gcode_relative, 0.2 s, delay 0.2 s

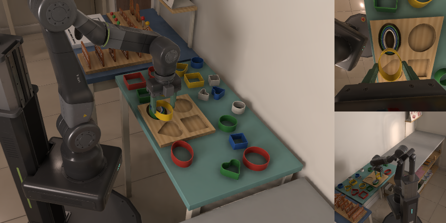R 319 155 83, 0 -1 -100, 81 59 0, 62. Base. Camera 480 -819 877, -11 76 -64, 98 18 4

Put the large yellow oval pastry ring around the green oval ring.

G91 G1 X-8.0 Y12.5 Z-3.9 A0.0 B-0.1 C-0.7 S54.1
